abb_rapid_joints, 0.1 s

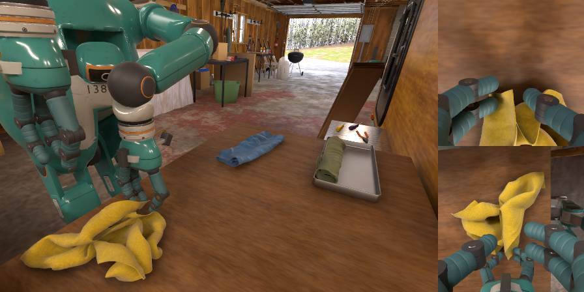R joints 85 80 -69 119 98 -86 -121, 392 -263 988, -1 0 -100, -100 1 1, 26, tips 0 -22 146, 12 21 147, -12 21 147. L joints 92 6 -84 69 -95 77 81, 405 -140 833, 0 0 -100, 100 -1 0, 24, tips 0 21 146, 12 -20 147, -12 -20 147. Torso joints 481. Base. Camera 725 -394 1138, -47 78 -41, 85 53 3
T_ROB_R: MoveAbsJ [84.5,79.6,-69.3,119.0,98.1,-86.4,-121.2], vmax, fine, tool0;
T_ROB_R: g_MoveTo 26.4;
T_ROB_R: Set_thumb [0.0,-22.3,145.7];
T_ROB_R: Set_index [11.5,21.1,146.9];
T_ROB_R: Set_middle [-11.5,21.3,146.7];
T_ROB_L: MoveAbsJ [92.4,5.6,-84.5,68.6,-95.4,77.3,81.4], vmax, fine, tool0;
T_ROB_L: g_MoveTo 23.6;
T_ROB_L: Set_thumb [0.0,20.7,145.5];
T_ROB_L: Set_index [11.5,-20.1,146.8];
T_ROB_L: Set_middle [-11.5,-19.9,146.6];
Set_torso [481.1];
Set_base [0.0,0.0,0.0];

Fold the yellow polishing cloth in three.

T_ROB_R: g_MoveTo 26.3;
T_ROB_R: Set_thumb [0.0,-22.7,145.8];
T_ROB_R: Set_index [11.5,20.9,146.9];
T_ROB_R: Set_middle [-11.5,21.5,146.8];
T_ROB_L: MoveAbsJ [92.9,3.9,-84.2,66.6,-95.2,77.5,81.0], vmax, fine, tool0;
T_ROB_L: g_MoveTo 23.5;
T_ROB_L: Set_index [11.5,-20.0,146.9];
T_ROB_L: Set_middle [-11.5,-19.8,146.7];
Set_base [0.1,0.3,0.0];
